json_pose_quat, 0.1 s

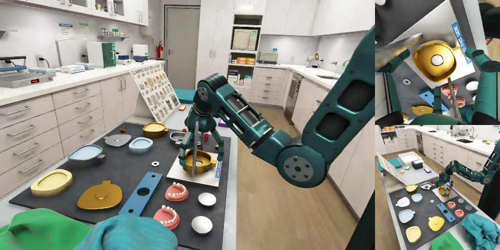R 376 -249 945, 0 1 -100, -38 92 1, 125, tips 0 -71 153, 62 36 153, -61 35 153. Base. Camera 362 345 1287, 8 -92 -38, -99 -11 5
{"arm": {"position": [0.376, -0.249, 0.945], "rotation": [0.001, 0.196, -0.981, -0.005], "gripper": 0.125, "thumb": [0.000, -0.071, 0.153], "index": [0.062, 0.036, 0.153], "middle": [-0.061, 0.035, 0.153]}, "base": [0.000, 0.000, 0.000]}

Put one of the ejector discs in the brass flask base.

{"arm": {"position": [0.381, -0.240, 0.988], "rotation": [0.002, 0.200, -0.980, -0.017], "gripper": 0.105, "thumb": [0.000, -0.061, 0.153], "index": [0.053, 0.031, 0.153], "middle": [-0.051, 0.029, 0.153]}}
